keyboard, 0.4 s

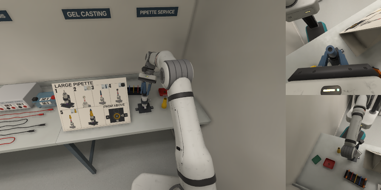R 12 513 585, -19 83 -53, -94 0 35, 32. Camera 670, 0 67 74, 100 0 0

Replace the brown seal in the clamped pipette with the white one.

> d1 s1 e49 x32
